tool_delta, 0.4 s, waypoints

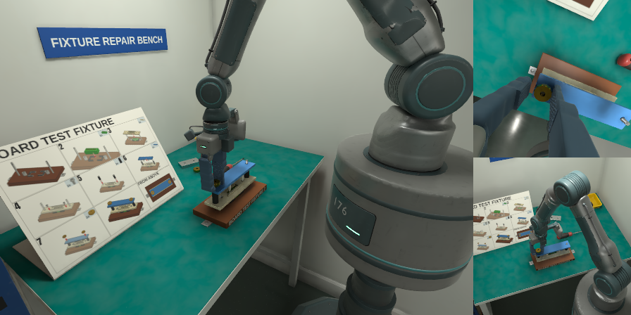R -54 373 635, 0 100 0, 45 0 89, 38. Base. Camera 483, 0 43 90, 100 0 0

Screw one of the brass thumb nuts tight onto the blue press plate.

R499500499500501500491 B500500500
